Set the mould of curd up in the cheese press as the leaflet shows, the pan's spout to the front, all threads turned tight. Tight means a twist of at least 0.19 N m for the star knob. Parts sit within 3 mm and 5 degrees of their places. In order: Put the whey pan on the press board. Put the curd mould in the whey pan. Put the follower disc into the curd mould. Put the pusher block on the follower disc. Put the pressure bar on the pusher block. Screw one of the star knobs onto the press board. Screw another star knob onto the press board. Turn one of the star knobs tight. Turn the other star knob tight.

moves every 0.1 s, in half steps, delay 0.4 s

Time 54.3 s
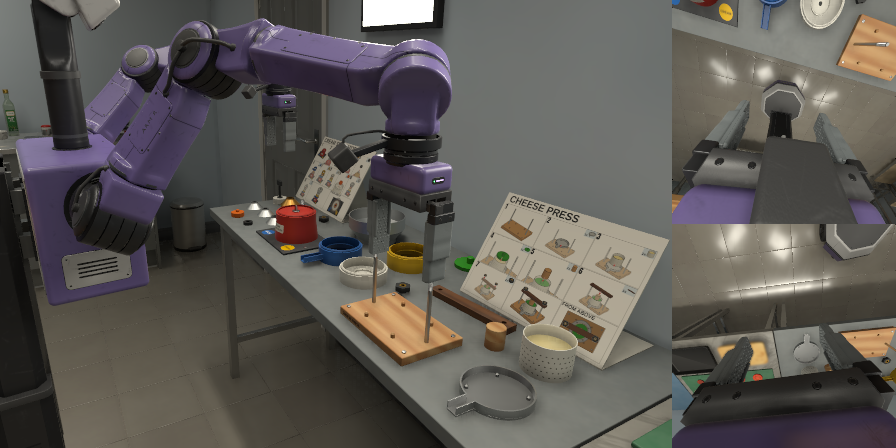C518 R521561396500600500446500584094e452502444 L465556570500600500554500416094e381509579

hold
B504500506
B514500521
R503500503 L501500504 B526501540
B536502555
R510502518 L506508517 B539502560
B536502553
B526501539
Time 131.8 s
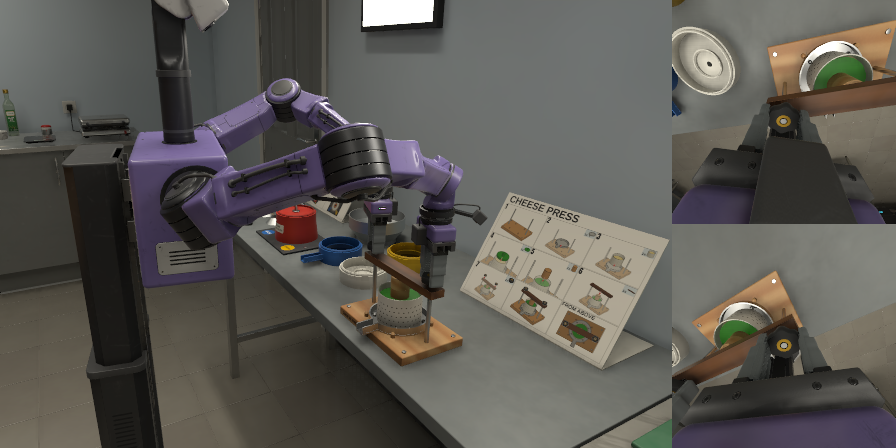C518 R551612490500600500500500400040e506533424 L525612536500600501493501400040e468531592

R500504500500650500500 L500502500499648502500e507558523
R500504500500650500500 L500502500499650502500
R500504500500650500500e482456545 L500502500499650502500e506556517
R500504500500650500500 L500502500499650502500
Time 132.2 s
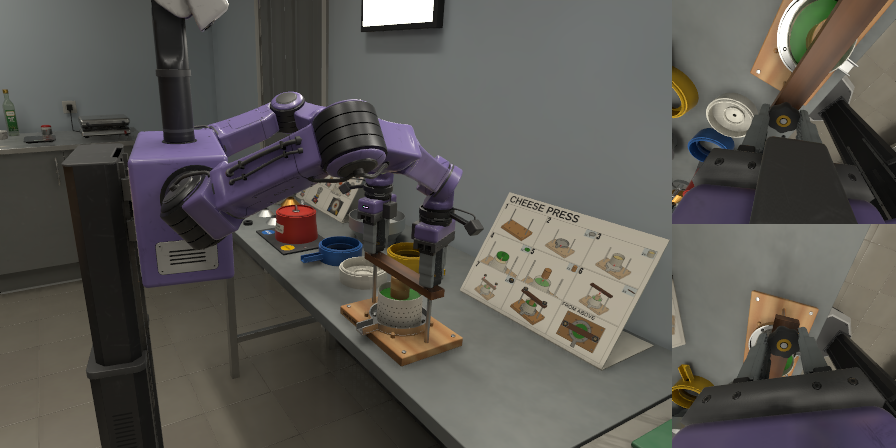C518 R551612490500600500426500433040e504526428 L525612537500600501422501438040e470539596

R500504500500650500500 L500502500499648502500e507558511
R500504500500650500500 L500502500499648502500
R500504500498650500500e477464561 L500504498499648502500
R500504500498650500500 L500504498499648502500
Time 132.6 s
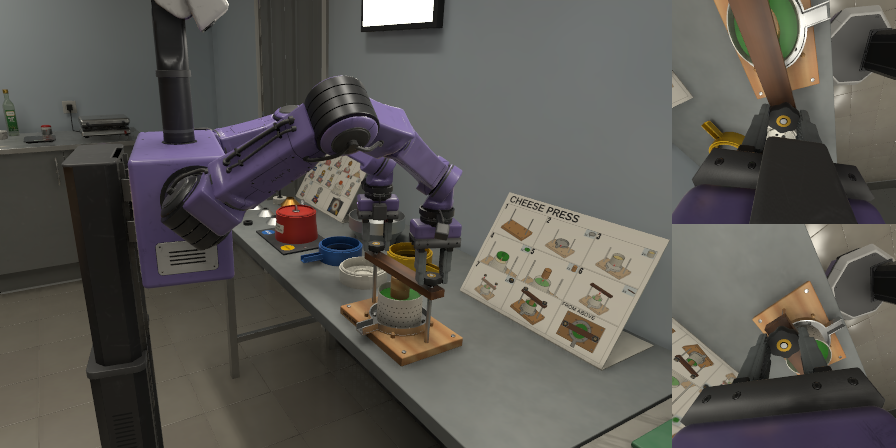C518 R551612490500600500400500509040e501518435 L525612537500600501401500516040e471547599

R500504500498650500500 L500504498499648502500e502552501
R500504500500650498500 L500504500500648502500
R500504500500646498500 L500504500500646502500e501552498
R502504500500628498500 L500504500500628502500
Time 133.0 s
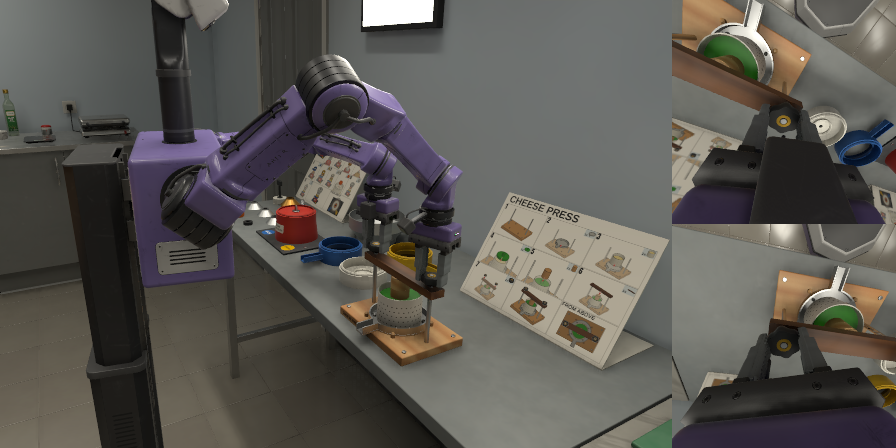C518 R551612490500600500440500580040e497512444 L526612536500600500445500584040e471555601

R502504500498604500500 L500504500500602502500
R502504500498568500500 L500504500500564502500e503526493
L500502500500534502500
hold
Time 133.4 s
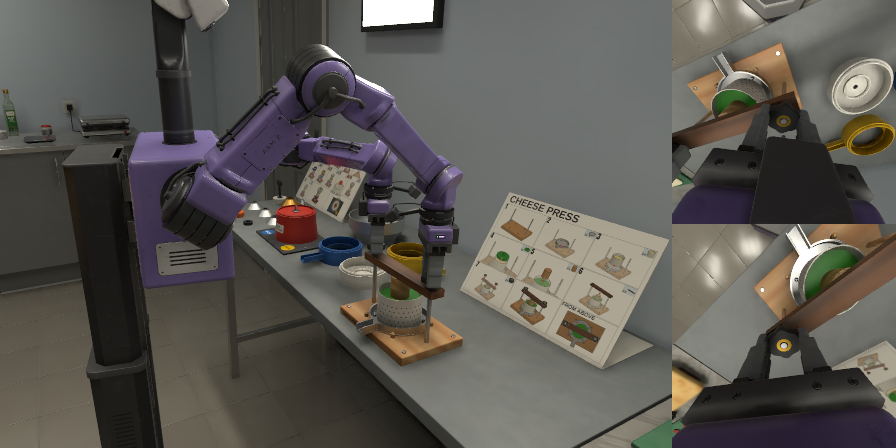C518 R551612490500600500516500599040e493508455 L526612536500600500522500597040e472563600

hold
hold
R502500500500500500500
hold
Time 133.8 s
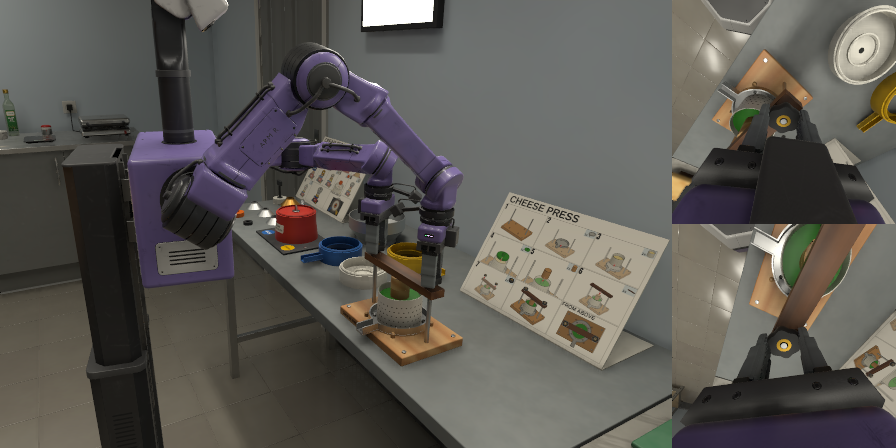C518 R551612491500600500543500590040e491507459 L526612536500600500549500587040e472566600

hold
hold
R500500500
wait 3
R500500500500496500510 L500502500500496500510
R502502500500476500500 L500504500500474500500
R502502500498448500500 L500502500500446500500
R500504500498410500500 L498500500500410500500e499472504
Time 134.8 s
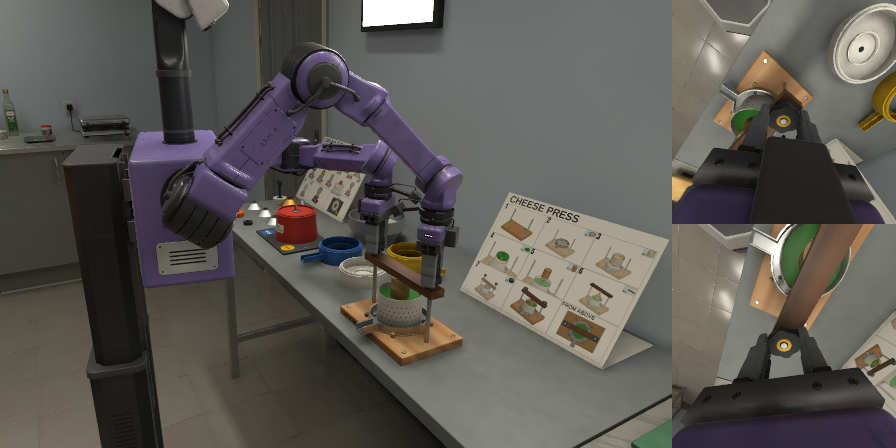C518 R551612491500600500544500590040e491507459 L526612536499600500549500587040e472566600

R500502500500380500500 L498498500502382500500
R500500500500362500500 L498500500502362500500e499460502
R500500500500356502500 L500498500502354500500
R500500498500354500500 L500500500500352500500e496456501
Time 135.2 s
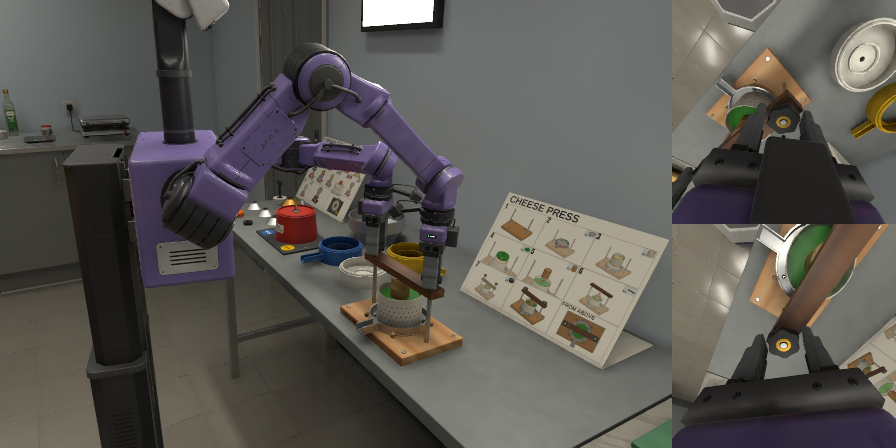C518 R551612490500600499522501598050e492508457 L526612536499600500527500596050e472564600

R500500500500354502500 L500498500500352500500
R500500500500352500500e526538434 L500500500500352500500e497454495
R500500500500352500500 L500498500500352500500
R500500500500352500500 L500500500502352500500e496452491
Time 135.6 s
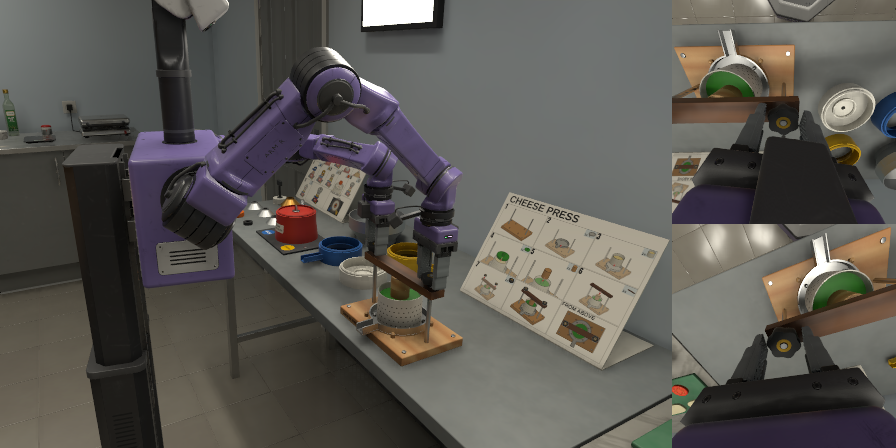C518 R551612490500600499446500584050e496511447 L525612536500600500451499587050e471556600

R500500500500354502500 L500500500502352500500
R500500500500354502500 L500500500500352502500e496454484
R500498500500354502500 L500500500500352500500
R500500500500352500500 L500500500500352500500e494452481
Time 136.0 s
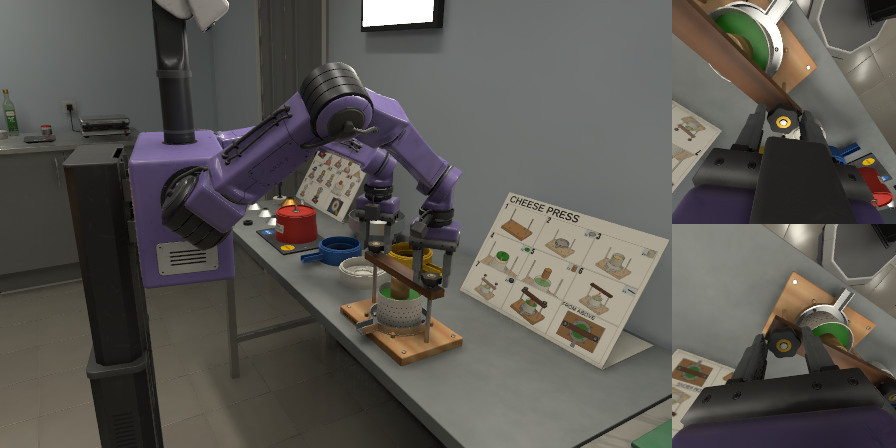C518 R551612490500600499404500527050e499516439 L525612536500600500406500533050e471550600

R500500500500352500500 L500498500502352500500
R500500500500352500500e516550463 L500498500500352500500e493454477
R500500500500352502500 L500498500500352500500
R500500500500352502500 L500500500500352500500e490454474
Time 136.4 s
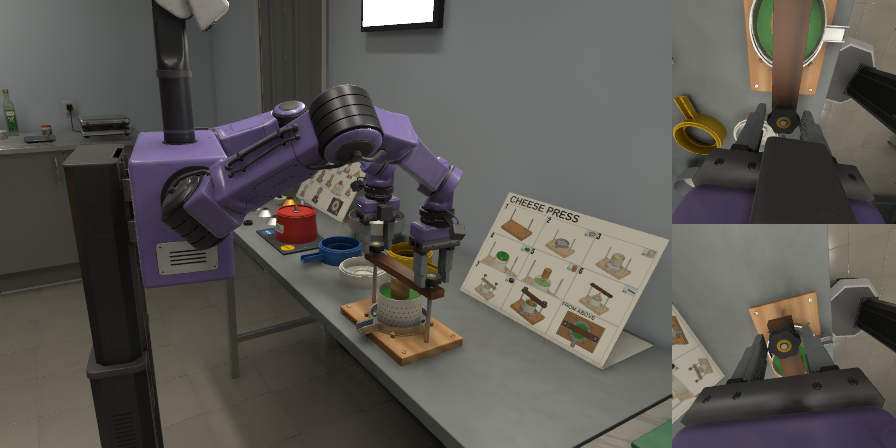C518 R551612490500600499420499439050e503524430 L525613536500600500417500444050e470540597

R500500500500352502500 L500500500500352500500
R500500500502354500500 L498500500502352500500e489454463
R500500500502354501500 L498498500502352500500
R500500500500352500500 L498498500500352500500
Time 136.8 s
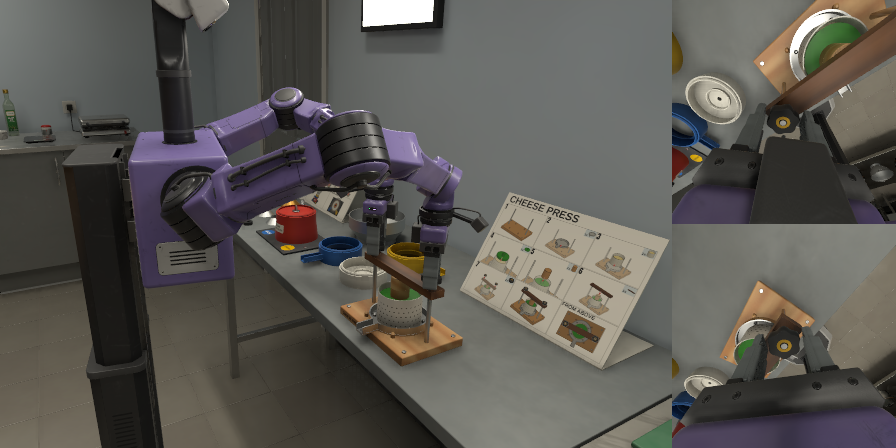C518 R551612490500600499491499400050e506532425 L525612536500600500486500401050e469532592

R500500500500356500500e507538486 L500498500500356500500e487456454
R500500500500372500500 L502500501500374500500
R498500500500398502500 L500500502500398500500
R500500500500436500500 L500500502500436500500
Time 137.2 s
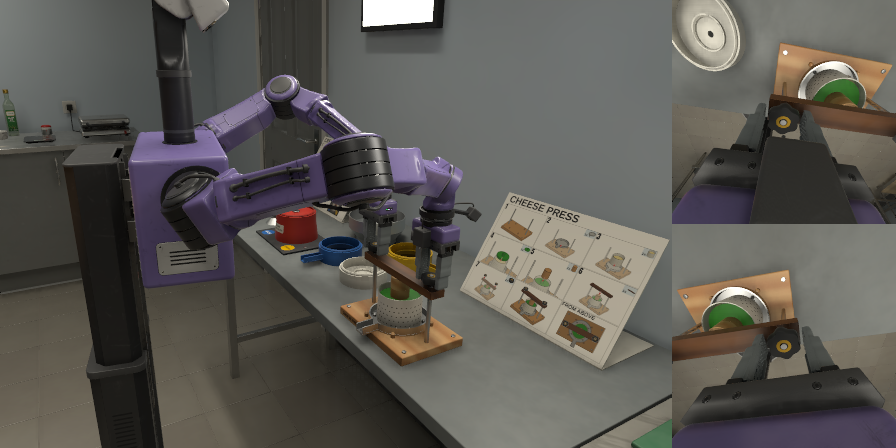C518 R551612490500600500567500426050e507538422 L525612536499600500564501423050e467524586

R498500500500472500460 L500500500500472500460
R500500500500514500460 L500500500500514500460
R500500500500550500460 L500500500500550500461e507518523
R500500500500590500490 L500500500500590500500
